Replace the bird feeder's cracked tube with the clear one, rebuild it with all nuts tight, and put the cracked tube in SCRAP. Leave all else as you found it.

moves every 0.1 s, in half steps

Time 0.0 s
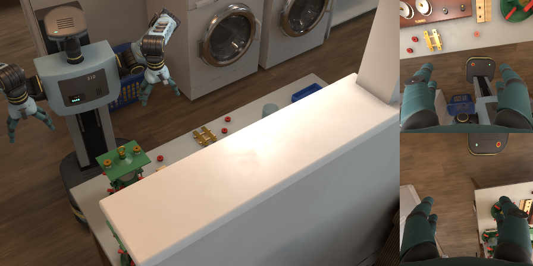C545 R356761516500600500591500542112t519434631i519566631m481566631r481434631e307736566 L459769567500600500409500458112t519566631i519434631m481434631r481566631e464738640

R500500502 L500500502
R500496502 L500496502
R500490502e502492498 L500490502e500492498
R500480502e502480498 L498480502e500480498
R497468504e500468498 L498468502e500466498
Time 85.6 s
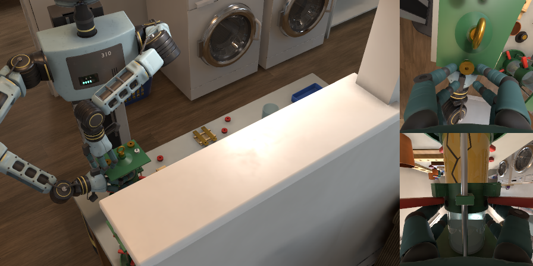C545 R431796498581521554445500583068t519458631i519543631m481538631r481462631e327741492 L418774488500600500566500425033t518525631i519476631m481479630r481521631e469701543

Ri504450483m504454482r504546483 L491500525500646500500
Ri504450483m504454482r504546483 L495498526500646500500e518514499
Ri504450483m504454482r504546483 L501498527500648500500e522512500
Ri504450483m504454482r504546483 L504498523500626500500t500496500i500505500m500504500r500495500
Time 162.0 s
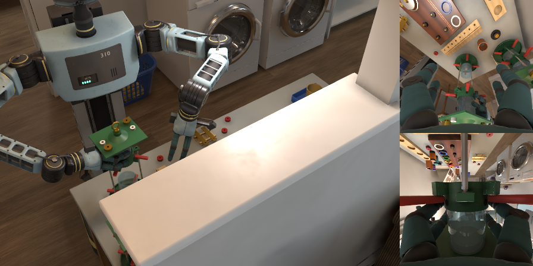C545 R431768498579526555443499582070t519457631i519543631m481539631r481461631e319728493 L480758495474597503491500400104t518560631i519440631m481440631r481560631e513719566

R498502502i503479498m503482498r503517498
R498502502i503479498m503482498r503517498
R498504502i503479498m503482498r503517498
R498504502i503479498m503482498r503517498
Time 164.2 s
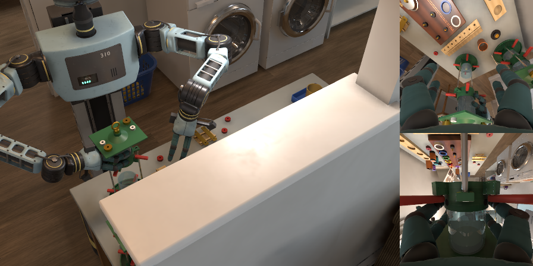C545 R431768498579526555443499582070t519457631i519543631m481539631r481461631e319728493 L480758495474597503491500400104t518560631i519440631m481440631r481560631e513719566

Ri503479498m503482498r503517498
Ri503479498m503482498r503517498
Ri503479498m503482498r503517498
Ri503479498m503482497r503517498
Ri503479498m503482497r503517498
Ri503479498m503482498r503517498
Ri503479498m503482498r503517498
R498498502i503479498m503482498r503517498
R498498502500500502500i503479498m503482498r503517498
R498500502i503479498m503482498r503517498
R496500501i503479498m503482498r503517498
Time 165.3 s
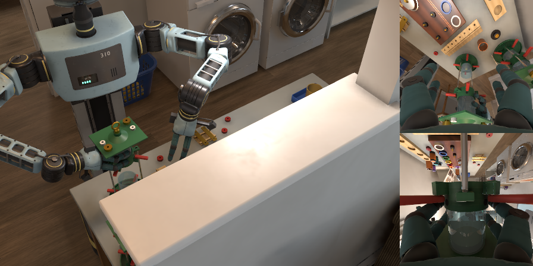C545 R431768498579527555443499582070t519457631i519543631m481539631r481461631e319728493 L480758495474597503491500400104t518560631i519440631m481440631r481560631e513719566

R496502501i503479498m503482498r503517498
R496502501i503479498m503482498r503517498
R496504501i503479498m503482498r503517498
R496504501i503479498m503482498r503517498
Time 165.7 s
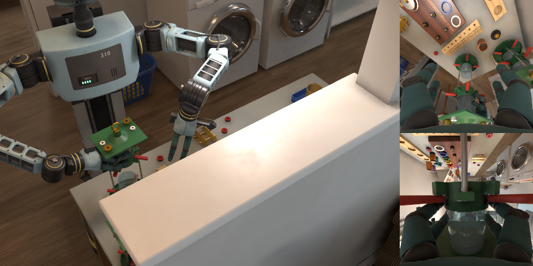C545 R431769498579527555443499582070t519458631i519543631m481539631r481461631e319728493 L480758495474597503491500400104t518560631i519440631m481440631r481560631e513719566

Ri503479498m503482498r503517498
Ri503479498m503482498r503517498
R496502499i503479498m503482498r503517498
Ri503479498m503482498r503517498
Ri503479498m503482498r503517498
Ri503479498m503482498r503517498
Ri503479498m503482498r503517498
Ri503479498m503482498r503517498
Ri503479498m503482498r503517498
Ri503479498m503482498r503517498
Ri503479498m503482498r503517498
R496498501i503479498m503482498r503517498
R496496501i503479498m503482498r503517498
R496492501i503479498m503482498r503517498
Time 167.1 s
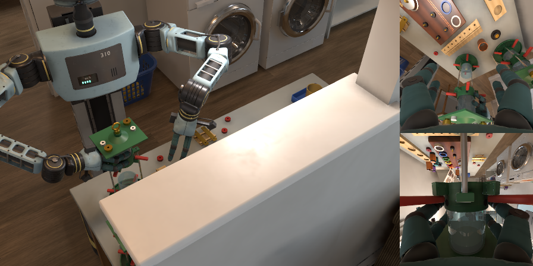C545 R431769498579527555443499582070t519458631i519543631m481539631r481461631e319728493 L480758495474597503491500400104t518560631i519440631m481440631r481560631e513719566

Ri503479498m503482498r503517498
R496492501i503479498m503482498r503517498
Ri503479498m503482498r503517498
Ri503479498m503482498r503517498
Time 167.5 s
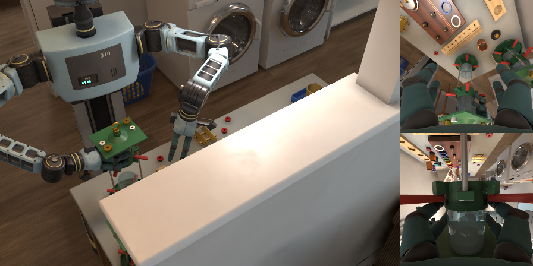C545 R431768498579527555443499582070t519458631i519543631m481539631r481461631e319728493 L480758495474597503491500400104t518560631i519440631m481440631r481560631e513719566

Ri503479498m503482498r503517498
Ri503479498m503482498r503517498
Ri503479498m503482498r503517498
Ri503479498m503482498r503517498
Ri503479498m503482498r503517498
Ri503479498m503482498r503517498
Ri503479498m503482498r503517498
R498496502i503479498m503482498r503517498
R498496502500498500500i503479498m503482498r503517498
Ri503479498m503482498r503517498
R500496502i503479498m503482498r503517498
R500498502i503479498m503482498r503517498
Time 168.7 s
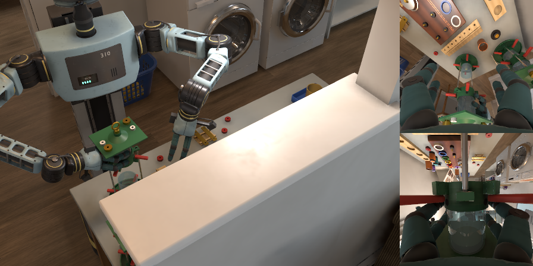C545 R431768498579527556443499582070t519458631i519543631m481539631r481461631e319728493 L480758495474597503491500400104t518560631i519440631m481440631r481560631e513719566

R498500502i503479498m503482498r503517498
R498502502i503479498m503482498r503517498
R498504502i503479498m503482498r503517498
Ri503479498m503482498r503517498
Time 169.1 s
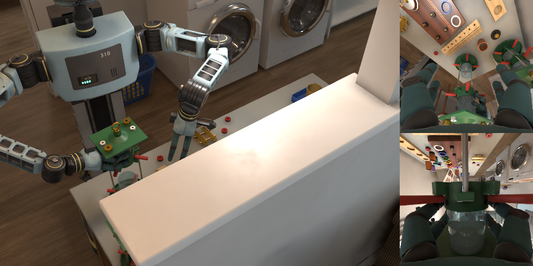C545 R431769498579527556442499582070t519458631i519543631m481539631r481461631e320728492 L480758495474597503491500400104t518560631i519440631m481440631r481560631e513719566

Ri503479498m503482498r503517498
R498500502i503479498m503482498r503517498
Ri503479498m503482498r503517498
Ri503479498m503482498r503517498
Ri503479498m503482498r503517498
Ri503479498m503482498r503517498
Ri503479498m503482498r503517498
Ri503479498m503482498r503517498
Ri503479498m503482498r503517498
R498498502i503479498m503482498r503517498
R498496502i503479498m503482498r503517498
R498494502i503479498m503482498r503517498
R498492502i503479498m503482498r503517498
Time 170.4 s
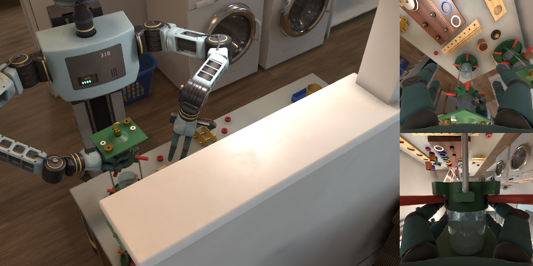C545 R431769498579527556442499582070t519458631i519543631m481539631r481461631e320728492 L480758495474597503491500400104t518560631i519440631m481440631r481560631e513719566

Ri503479498m503482498r503517498
R497492504i503479498m503482498r503517498
Ri503479498m503482498r503517498
Ri503479498m503482498r503517498
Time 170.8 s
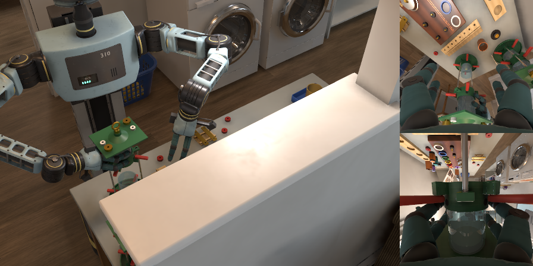C545 R431768498579527556443499582070t519457631i519543631m481539631r481461631e319728492 L480758495474597503491500400104t518560631i519440631m481440631r481560631e513719566

Ri503479498m503482498r503517498
Ri503479498m503482498r503517498
Ri503479498m503482498r503517498
Ri503479498m503482498r503517498
Ri503479498m503482498r503517498
Ri503479498m503482498r503517498
Ri503479498m503482498r503517498
R500498502i503479498m503482498r503517498
Ri503479498m503482498r503517498
R500498502498500502500i503479498m503482498r503517498
Ri503479498m503482498r503517498
R500500502i503479498m503482498r503517498
R500502502500502500500i503479498m503482498r503517498
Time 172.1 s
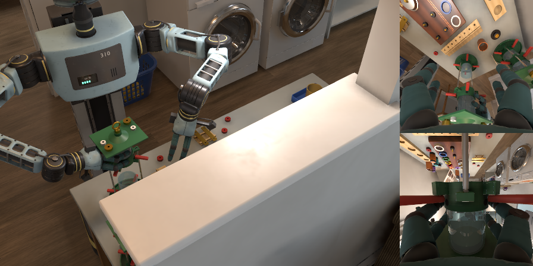C545 R431768498579528555443499582070t519458631i519543631m481539631r481461631e320728492 L480758495474597503491500400104t518560631i519440631m481440631r481560631e513719566

Ri503479498m503482498r503517498
R497502504i503479498m503482498r503517498
R497502504i503479498m503482498r503517498
Ri503479498m503482498r503517498
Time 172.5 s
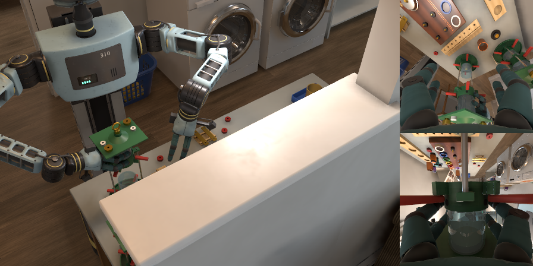C545 R431769498579527555443499582070t519458631i519543631m481539631r481461631e319728493 L479758495474597503491500400104t518560631i519440631m481440631r481560631e513719566

R500500502i503479498m503482498r503517498
Ri503479498m503482498r503517498
Ri503479498m503482498r503517498
Ri503479498m503482498r503517498
Ri503479498m503482498r503517498
Ri503479498m503482498r503517498
Ri503479498m503482498r503517498
Ri503479498m503482498r503517498
Ri503479498m503482498r503517498
Ri503479498m503482498r503517498
R500498502i503479498m503482498r503517498
R501496504i503479498m503482498r503517498
Ri503479498m503482498r503517498
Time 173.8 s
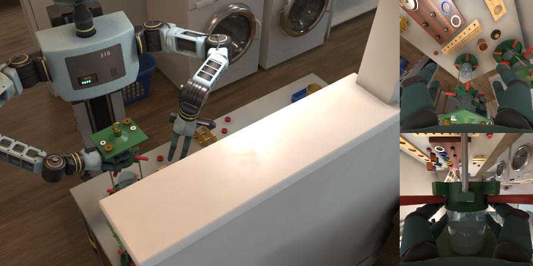C545 R431769498579528555443499582070t519458631i519543631m481539631r481461631e319728492 L479758495474597503491500400104t518560631i519440631m481440631r481560631e513719566

Ri503479498m503482498r503517498
R500494502i503479498m503482498r503517498
Ri503479498m503482498r503517498
Ri503479498m503482498r503517498
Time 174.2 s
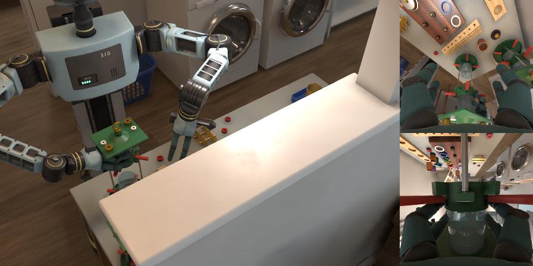C545 R431769498579528555443499582070t519458631i519543631m481539631r481461631e320728492 L479758495474597503491500400104t518560631i519440631m481440631r481560631e513719566

Ri503479498m503482498r503517498
Ri503479498m503482498r503517498
Ri503479498m503482498r503517498
Ri503479498m503482498r503517498
Ri503479498m503482498r503517498
Ri503479498m503482498r503517498
Ri503479498m503482498r503517498
R500500502i503479498m503482498r503517498
R499502504i503479498m503482498r503517498
R499504504i503479498m503482498r503517498
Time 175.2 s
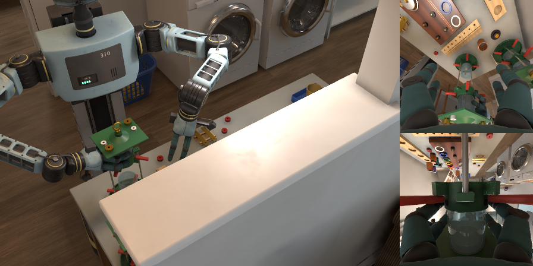C545 R431769498579528555443499582070t519458631i519543631m481539631r481461631e320728492 L480758495474597503491500400104t518560631i519440631m481440631r481560631e513719566

Ri503479498m503482498r503517498
Ri503479498m503482498r503517498
Ri503479498m503482498r503517498
Ri503479498m503482498r503517498
Ri503479498m503482498r503517498
Ri503479498m503482498r503517498
Ri503479498m503482498r503517498
Ri503479498m503482498r503517498
Ri503479498m503482498r503517498
Ri503479498m503482498r503517498
R498502502i503479498m503482498r503517498
R498516502i503479498m503482498r503517498e507504495
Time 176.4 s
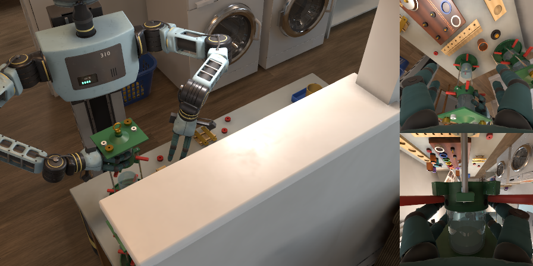C545 R431770498579528555443499582070t519458631i519543631m481539631r481461631e320728492 L480758495474597503491500400104t518560631i519440631m481440631r481560631e513719566

R498530502i503479498m503482498r503517498e513510494
R500542502i503479498m503482498r503517498e518520493
R500550502500500498500i503479498m503482498r503517498e518524493
R498554502i503479498m503482498r503517498
